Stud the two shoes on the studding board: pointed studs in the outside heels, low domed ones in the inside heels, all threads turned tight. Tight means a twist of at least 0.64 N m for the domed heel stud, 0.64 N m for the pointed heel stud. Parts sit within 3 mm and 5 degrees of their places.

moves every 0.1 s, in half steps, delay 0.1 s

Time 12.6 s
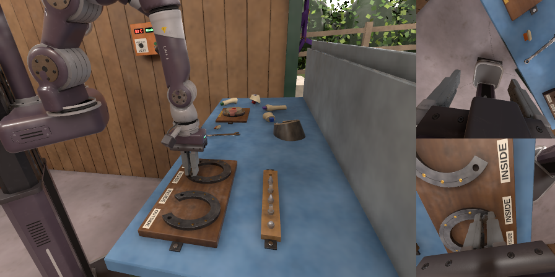C524 R485587388500600500406500534012e469461390 L465539518500600501553500415094e410447495

R500502500500624500500
R500502500500624500500
R500502500500624500500
R500502500500622500500
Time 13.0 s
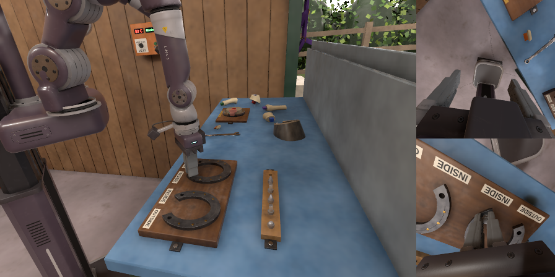C524 R485587388500600500467500594012e470461390 L465539518500600501553500415094e410447495

R500502500500624500500
R500502500500624500500e506502499
R500502500498624500500
R498502500498624500500e502504500 Le500500502
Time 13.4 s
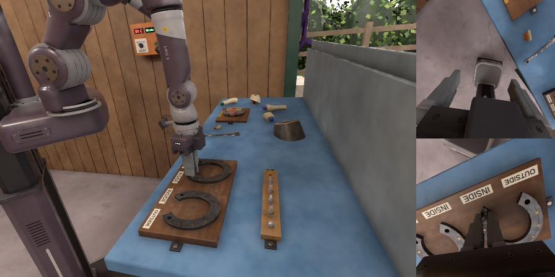C524 R485587388500600500553499585012e471461389 L465539518500600501553500415094e410447495

R498502500500624500500
R498502500500624500500
R498502500500624500500e506502499
R498502500498624501500
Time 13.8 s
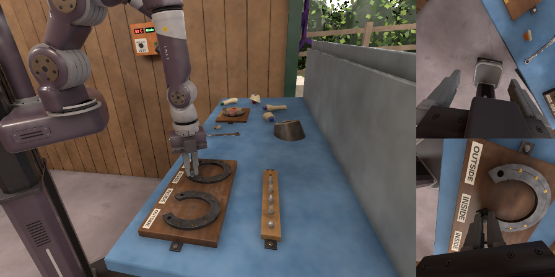C524 R485587389501600500600499501012e471461389 L465539518500600501553500415094e410447495

R498502500498622501500e502504500 Le500500500
R498502500498624500500
R498502500498622500500
R498502500500616500500
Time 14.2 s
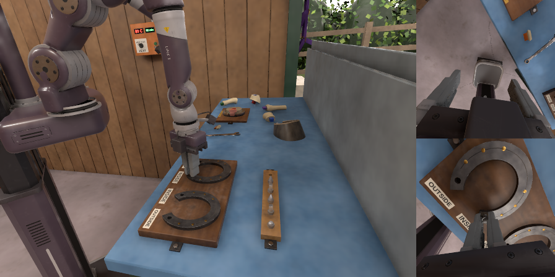C524 R485587388500600500572500431012e472461389 L465539518500600501553500415094e410447495

R498500500500602500500
R498500500498564500500
R498500500498526500500e501502502 Le500498500
hold
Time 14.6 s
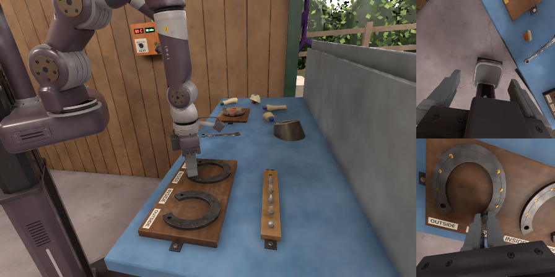C524 R485587388500600500521500402012e473461389 L466539518500600501553500415094e410447495

R498500500500500500500
hold
hold
R498500500500450500514
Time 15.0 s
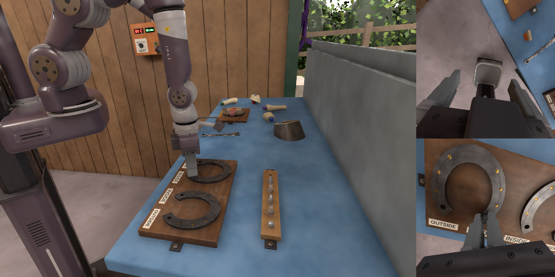C524 R485587388500600500520500402012e472461389 L465539518500600501553500415094e410447495

R498500500500400500500
R496500499500378500500e498504501 Le502500500
R498498500502378500500
R498498500502378500500e496502499 Le501500502
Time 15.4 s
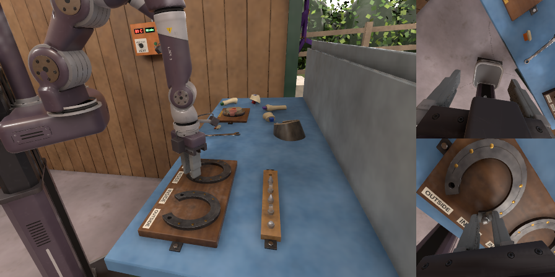C524 R485587388500600500577500436026e472461390 L466539518500600501553500415094e410447495

R498498501502376500500
R498498501502376499500
R496498501502378499500
R496498499502378500500
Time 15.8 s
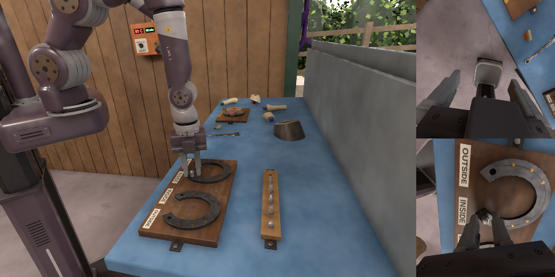C524 R485587388500600500598500520026e472461390 L465539518500600501553500415094e410447495

R498498500500376500500e494502501 Le504502501
R498498500500376498500
R498498501502378500500e494502501 Le500500500
R498496500502378500500
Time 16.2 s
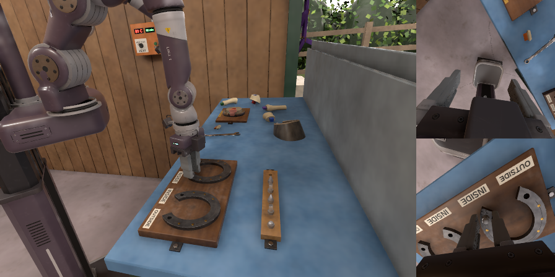C524 R485587388501600500546500589026e471461390 L466539518500600501553500415094e410447495

R498496500502376500500
R498498500500376498500
R498498501500376498500
R498498501500378500500
